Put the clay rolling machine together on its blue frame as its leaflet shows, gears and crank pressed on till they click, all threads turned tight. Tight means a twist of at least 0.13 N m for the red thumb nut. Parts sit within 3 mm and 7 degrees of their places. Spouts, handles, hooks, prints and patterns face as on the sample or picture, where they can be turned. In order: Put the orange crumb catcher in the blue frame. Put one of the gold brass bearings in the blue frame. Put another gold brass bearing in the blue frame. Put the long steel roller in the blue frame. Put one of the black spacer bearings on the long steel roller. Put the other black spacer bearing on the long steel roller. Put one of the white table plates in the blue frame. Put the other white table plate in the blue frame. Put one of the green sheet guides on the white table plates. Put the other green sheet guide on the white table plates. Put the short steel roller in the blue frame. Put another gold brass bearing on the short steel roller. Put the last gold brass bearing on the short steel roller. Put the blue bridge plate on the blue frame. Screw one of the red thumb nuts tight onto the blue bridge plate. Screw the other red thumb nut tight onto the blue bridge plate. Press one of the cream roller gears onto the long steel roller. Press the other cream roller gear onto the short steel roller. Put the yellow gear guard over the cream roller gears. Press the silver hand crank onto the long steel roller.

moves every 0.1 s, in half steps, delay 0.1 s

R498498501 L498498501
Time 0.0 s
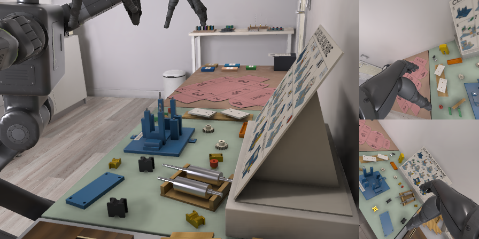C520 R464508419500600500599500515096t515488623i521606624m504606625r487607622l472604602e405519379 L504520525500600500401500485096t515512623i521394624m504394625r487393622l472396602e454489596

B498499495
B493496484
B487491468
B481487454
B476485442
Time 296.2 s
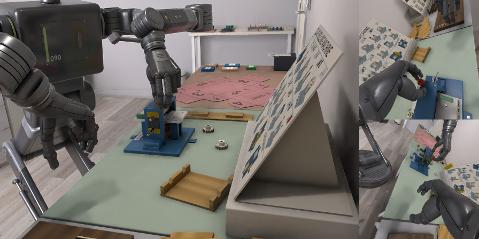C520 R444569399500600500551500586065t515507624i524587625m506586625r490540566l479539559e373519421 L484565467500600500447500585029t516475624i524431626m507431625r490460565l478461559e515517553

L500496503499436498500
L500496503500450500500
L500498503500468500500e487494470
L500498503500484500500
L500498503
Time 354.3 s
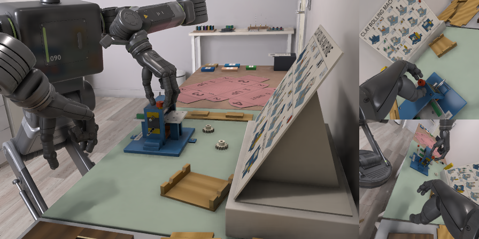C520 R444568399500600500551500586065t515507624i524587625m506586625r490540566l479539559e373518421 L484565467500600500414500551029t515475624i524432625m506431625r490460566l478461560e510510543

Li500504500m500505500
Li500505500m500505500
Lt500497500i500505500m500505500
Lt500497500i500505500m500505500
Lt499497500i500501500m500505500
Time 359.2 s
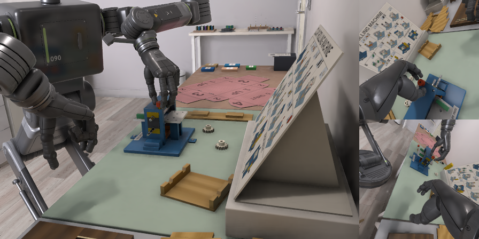C520 R444568399500600500551500586065t515507624i524587625m506586625r490540566l479539559e373519421 L484565467499600500427500569029t515475624i524431625m506431625r490460566l478461559e512511548

L498498504502466499500
L500498503502482499500
hold
L500498503
hold
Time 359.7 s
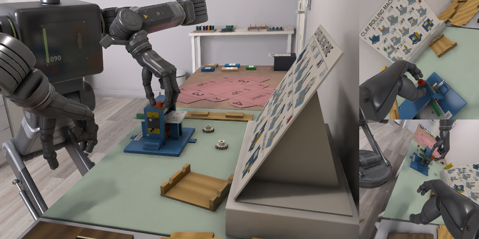C520 R444568399500600500551500586065t515507624i524587625m506586625r490540566l479539559e373519421 L484565467500600500414500551029t515475624i524431625m506431625r490460566l478461559e510510543

Lt500498500i500502500m500503500
Lt500496500i500504500m500505500
Lt500496500i500504500
Lt500496500i500504500m500505500
Lt500496500i500504500m500505500
Lt500496500i500504500m500505500
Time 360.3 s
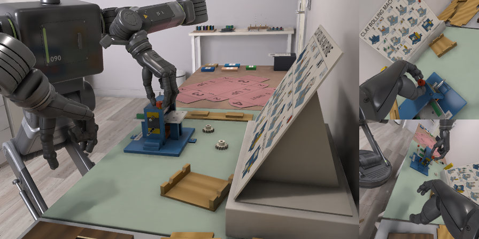C520 R444568399500600500551500586065t515507624i524587625m506586625r490540566l479539559e373519421 L484565467500600500414500552019t515470624i524436625m506437625r490460566l478461559e510510543

Lt500496500i500505500m500505500
Lt500495499i500502499m500502499
Lt501483494i499508497m500507496r500499498l501499498
Lt503472488i498513495m499512493r500500497
Lt504470486i497515494m499514492l501499497
Lt504470487i497516494m499515493r500500497
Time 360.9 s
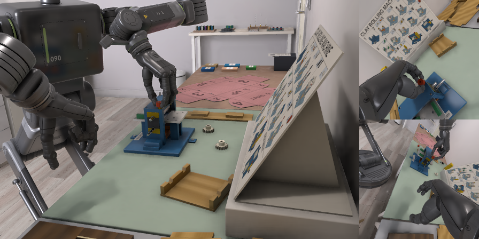C520 R444568399500600500551500586065t515507624i524587625m506586625r490540566l479539559e373519421 L484565467500600500414500552011t515466624i524439625m506441624r490460564l479460557e510510543

Lt504471487r500500497l500500498
Lm500513494r500500497l500500498
Lr500500497l500500498
L501498502498506501500
L500498500498538501500r500499497l500499498
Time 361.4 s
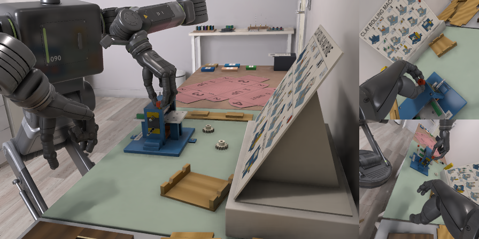C520 R444568399500600500551500586065t515507624i524587625m506586625r490540566l479539559e373519421 L484565467500600500415500553011t516466624i525439625m507442624r490460559l479460554e511510544

L500498500500570500500e523504555
L500498500500586500500
L498498501500590500500t499470486m499511495r500499499l500499498
L497498500498590501500e517510558
L496496498497584500500t493471487i497518493m499508496r499499499
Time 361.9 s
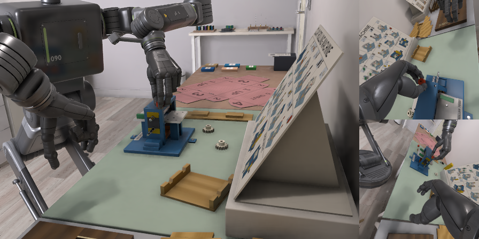C520 R444569399500600500551500586065t515507624i524587625m506586625r490540566l479539559e373519421 L485566467500600501474499596008t523465624i524438625m506446623r490459557l478458551e516512560

L494496499497552500500
L494494499t491472487i496519493m500504498r499499499
L494494499498504501500
Lt489473487r500499499
hold
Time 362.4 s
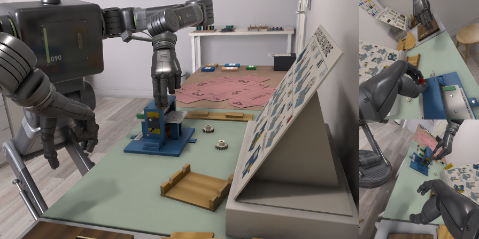C520 R444568399500600500551500586065t515507624i524587625m506586625r490540566l479539559e373518421 L485566467500600499496501600007t525464623i523437626m505448623r490458556l478458551e517514564

Lt495480492i499516494m500502498
Lt496493498i500506498m500501499
Lt500501500i500499500m500499500
Lt499501500i499498500m500498500
Lt499501500i499498500m500497500
Lt498502500i500498500m500496501
Lt497506500i500495500m500490501r500501502l500501501
Lt492509501i501495500m501483502l500501503
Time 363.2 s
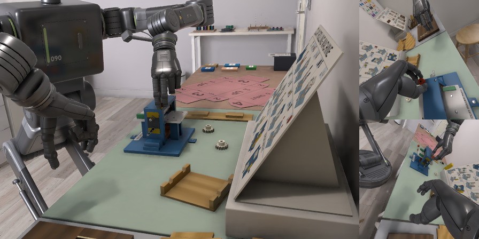C520 R444568399500600500551500586065t515507624i524587625m506586625r490540566l479539559e373518421 L485565467500600499497501600014t525468623i523433626m505446623r490458556l478458551e517514564

Lt492507501i501497500m502480503r500502506l501503504
Lt493504501i501500500m501489502r500501504l501502505
Lm500498501r500502504
Lt498500500i500501500m500503500r500501503
Lr500501503l500500502
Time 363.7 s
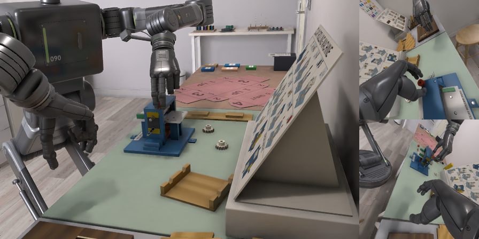C520 R444568399500600500551500586065t515507624i524587625m506586625r490540566l479539559e373518421 L484565466499600499497501600030t516475625i524431626m506429625r490460563l479461556e517514563

Lt499500500
Lr500500502l500500502
L500498503500498500500
L500498503502488499500r500499501l501500502
L498498501502474499500r500499501
L497498502500458500500
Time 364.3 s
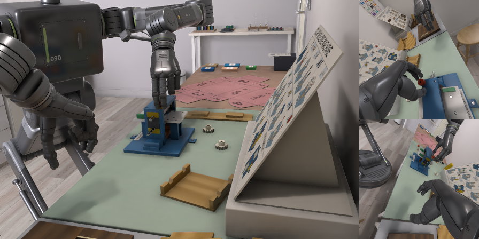C520 R444568399500600500551500586065t515507624i524587625m506586625r490540566l479539559e373518421 L485565467500600500490500599030t515475625i524431626m506431625r490460566l479461559e517513562

L498498504500442500500e491488469
L500498503500430500500
L498498501499426498500
L497498502500428500500e477492439
L497498502500436500500
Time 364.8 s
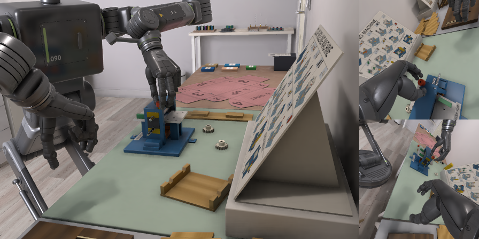C520 R444568399500600500551500586065t515507624i524587625m506586625r490540566l479539559e373518421 L484565467500600499436500577030t515475625i524431626m506431625r490460566l479461560e513511550

L500498503500452500500
L500498503500468500500
L500498503502484499500
hold
L500498503500500500500
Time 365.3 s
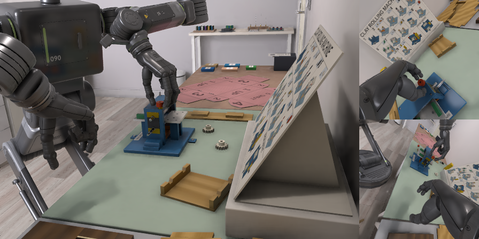C520 R444568399500600500551500586065t515507624i524587625m506586625r490540566l479539559e373518421 L484565467500600500415500552030t515475625i524431626m506431625r490460566l479461560e510510543

hold
Lt500497500i500504500m500503500
Lt500494500i500506500m500505500
Li500506500m500505500
Lt500495500i500506500m500505500
Lt500495500i500506500m500505500
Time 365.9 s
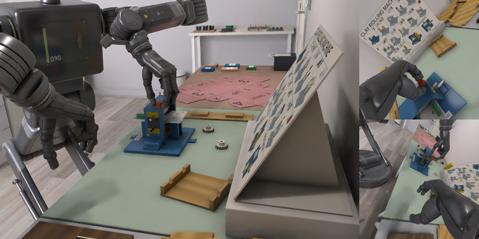C520 R444568399500600500551500586065t515507624i524587625m506586625r490540566l479539559e373518421 L484565467500600500415500552019t515470625i524437626m506436625r490460566l479461560e510510543

Lt500495500i500502500m500505500
Lt500500499i500501499m500505500
L500500503500506500500t500491497i499507498m500504498l500500499
L500500503500536500500t502478492i498514495m499509495r500500497l500500498e513498530
L500498503500568500500t503471489i497517495m499512494l501500497
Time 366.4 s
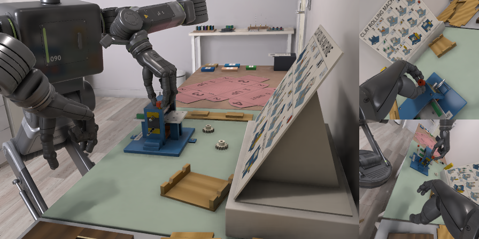C520 R444568399500600500551500586065t515507624i524587625m506586625r490540566l479539559e373518421 L484565467500600500417500556013t515468624i524439626m506440625r490460566l479461559e512510546

L500498503498584501500m499511495r500500497
L501498502498590501500t501472488i497517494r500500497l501499497e523510568
L500498500500590500500t498469486i497520492m500511495r500500497
L500498500499582498500t496467484i496522490m500511494r500500497l500500498
L497496500497552500500t495466482i495524489r500500497l500500498
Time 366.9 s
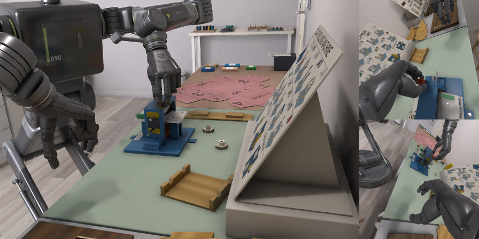C520 R444568399500600500551500586065t515507624i524587625m506586625r490540566l479539559e373518421 L485566467500600501481499598008t522465624i525438627m505446623r490460561l479460555e517513562

Ll500500498
Lt492467483m500507496r500499497l500499498
hold
Lt497476490i497520493m500505497
L497496500500502500500t497491497i499507498m501502499r500500501
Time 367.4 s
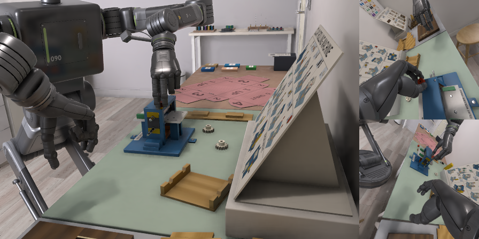C520 R444568399500600500551500586065t515507624i524587625m506586625r490540566l479539559e373518421 L485566467500600499496501600007t524464623i524438626m504447623r490459557l479460552e517513563

Lt500501500i500499500m500499500r500501501l500501501
Lt499501500i500499500m500498500r500501501
L494496499t499501500i500498500m500497500
Lt498502500i500498500m500496500
Lt497505500i499495499m500491501r500500501l500500501
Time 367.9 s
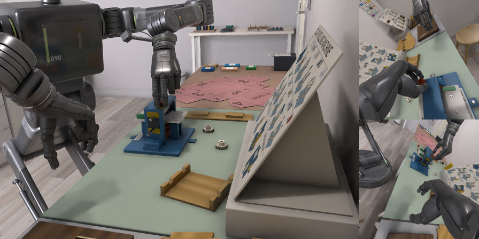C520 R444568399500600500551500586065t515507624i524587625m506586625r490540566l479539559e373518421 L485566467500600500497500600012t525467624i524435627m504446623r490460559l478461553e517513563

Lt493510500i500495499m501485502r500500503l500500503
Lt492508500i500497499m501484502r500500504
Lt494504501m502492502r500500502l500500503
Lt496501501m501499501r500500502l500500503
Lr500500502
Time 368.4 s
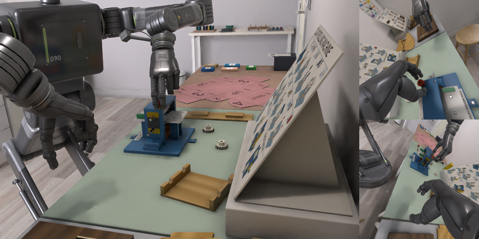C520 R444568399500600500551500586065t515507624i524587625m506586625r490540566l479539559e373518421 L484565466500600499497501600031t516476625i524431625m506429625r491460562l478461557e517513563

hold
Lr500500502l501500501
Ll501500501
L500496503r500500502
L500484503
L500468503
L500450503
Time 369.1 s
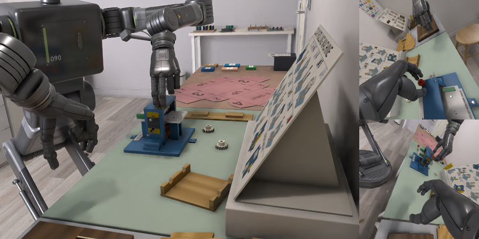C520 R444568399500600500551500586065t515507624i524587625m506586625r490540566l479539559e373518421 L484563467500600500497500600030t515476625i524431625m506431625r491460566l479461559e517512563

L500442503e495470497
L498450501e495470497
L498462501
L500480503
hold
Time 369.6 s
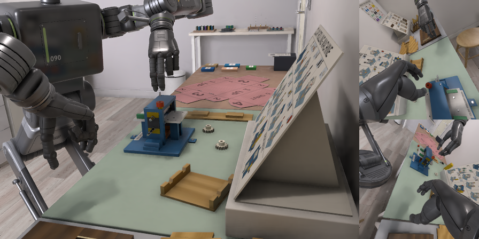C520 R444568399500600500551500586065t515507624i524587625m506586625r490540566l479539559e373518421 L484551466500600499497501600030t515476625i524431625m506431625r491460566l479461559e516506563

hold
B500499501
B498497508
B496493520
B493488535
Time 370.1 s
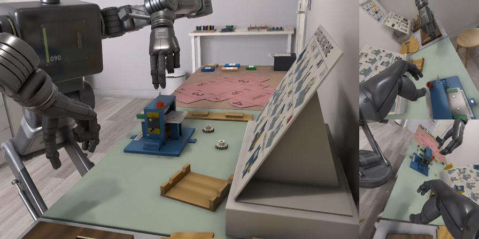C520 R447569400500600500549500587065t515507624i524587625m506586625r490540566l479539559e375518420 L485551469500600500494500600030t515476625i524431625m506431625r491460566l479461559e514506567

B491483548
B489480558
B488477566
B487476571
B486475573
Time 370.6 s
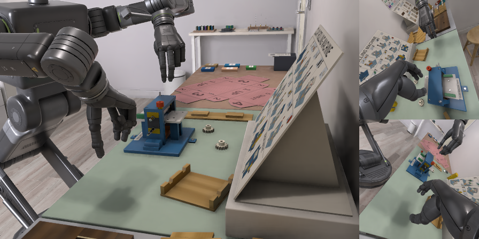C520 R466568413500600500528500596065t515507624i524587625m506586625r490540566l479539559e392518416 L489551488500600499472501596030t515476625i524431625m506431625r491460566l479461559e495506590

L498498501 B487475570
B488477564
B489481557
B491485546
B494488534
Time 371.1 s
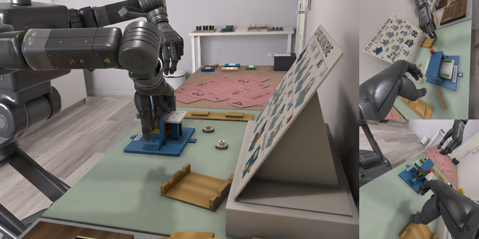C520 R483568430500600500505500600065t515507624i524587625m506586625r490540566l479539559e410518416 L487551509500600500451500587030t515476625i524431625m506431625r491460566l479461559e470506609

B497493520
hold
hold
hold
hold
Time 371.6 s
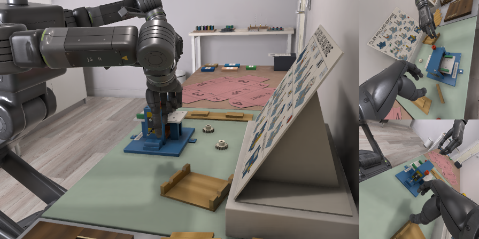C520 R486569433500600500502500600065t515507624i524587625m506586625r490540566l479539559e413518416 L487551512500600500448500585030t515476625i524431625m506431625r491460566l479461559e466506612

hold
hold
hold
hold
L499496508500498500500t500501500i500499500m500499500
L498496517500494500500t500502500i500498500m500498500
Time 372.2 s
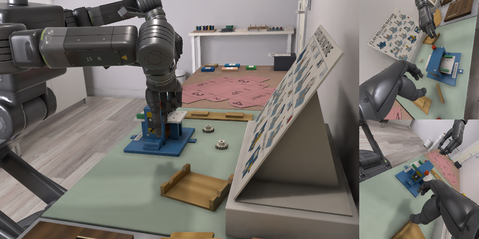C520 R486568433500600500502500600065t515507624i524587625m506586625r490540566l479539559e413518416 L487551512500600500447500585030t515476625i524431625m506431625r491460566l479461559e466506612

L498512530500486500500
L499534541500480500500
L501550550500478500500
L502556554500476500500
L499562557500474500500
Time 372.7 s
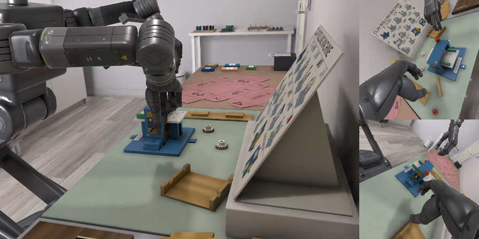C520 R485568433500600500502500600065t515507624i524587625m506586625r490540566l479539559e413518416 L487559522500600500435500576034t515478625i524429625m506429625r491460566l479461559e463511621

L499564557500474500500
L500564556500474500500e483526534
L501562553500476500500
L497556545503480500500
L498548537503482500500
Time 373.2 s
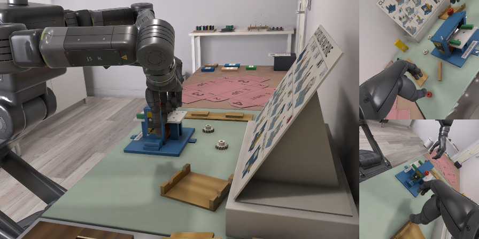C520 R485568433500600500502500600065t515507624i524587625m506586625r490540566l479539559e413518416 L487577536500600500419500558034t515478625i524429625m506429625r491460566l479461559e458519630

L500536526500488500500
L500526516500494500500
L498514507
hold
hold
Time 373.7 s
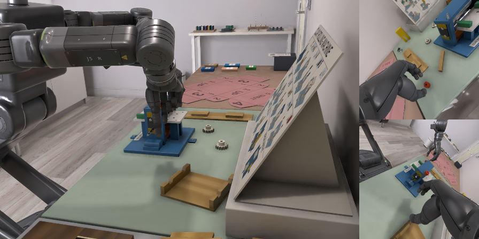C520 R485568433500600500502500600065t515507624i524587625m506586625r490540566l479539559e413518416 L487585541500600500414500552034t515478625i524429625m506429625r491460566l479461559e457522632

hold
hold
hold
L500498500
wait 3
L497510500500498500500
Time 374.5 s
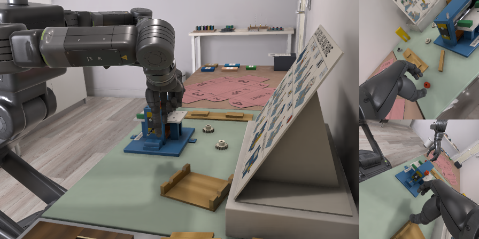C520 R486568433500600500502500600065t515507624i524587625m506586625r490540566l479539559e413518416 L487585541500600500414500552034t515478625i524429625m506429625r491460566l479461559e457522632

L498524501
L498532501
L498530501499500498500
L498528501
L498524501e502506496
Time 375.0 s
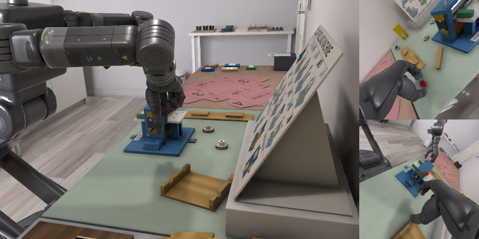C520 R486568433500600500502500600065t515507624i524587625m506586625r490540566l479539559e413518416 L487593541500600500414500551034t515478625i524429625m506429625r491460566l479461559e457526631

hold
L498502501
L498498501
hold
Lt500495500i500503500m500503500
Lt500493500i500505500m500505500
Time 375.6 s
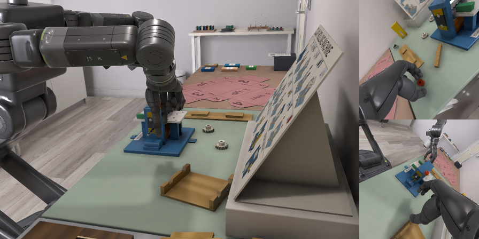C520 R485568433500600500502500600065t515507624i524587625m506586625r490540566l479539559e413518417 L487595541500600500414500551034t515478625i524429625m506429625r491460566l479461559e457526631

Li500505500m500505500
Lt500494500i500506500m500505500
Lt500495500i500506500m500505500
Lt500494500i500506500m500505500
Lt499494500i500506500m500505500
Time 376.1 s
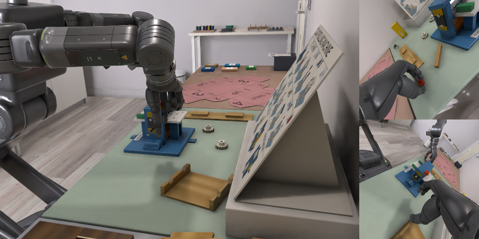C520 R485568433500600500502500600065t515507624i524587625m506586625r490540566l479539559e413518417 L487595541500600500414500551016t515469625i524437626m506437626r491460566l479461559e457526631

Lt500498499i500502499m500501499
Lt501489496i499505498m500504498r499499499l500500499
Lt502481493i498508497m500508496r500500497l500500497
Lt503475490i498511496m500511495
Lt502477491i498512496r500500497
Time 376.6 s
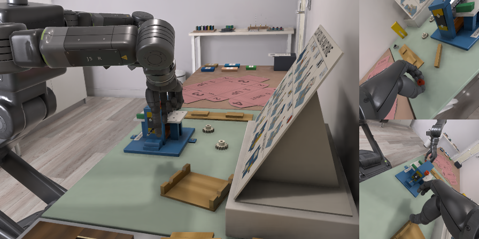C520 R486568433500600500502500600065t515507624i524587625m506586625r490540566l479539559e413518417 L487595541500600500414500551012t515466624i524439626m506438625r490460564l479461558e457526631

Lm499511495r500500497l501499498
Lt502479492r500500497l501499498
Lr500500497l501499498
Ll501502500
Ll501502500
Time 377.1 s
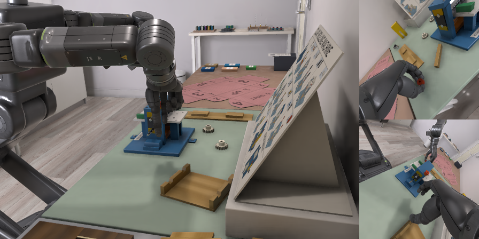C520 R485568433500600500502500600065t515507624i524587625m506586625r490540566l479539559e413518417 L487595541500600500414500551011t515465624i525439625m506439625r491460560l479461555e457526631

hold
Lm500510496l501502501
hold
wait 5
L498492501
L499482498
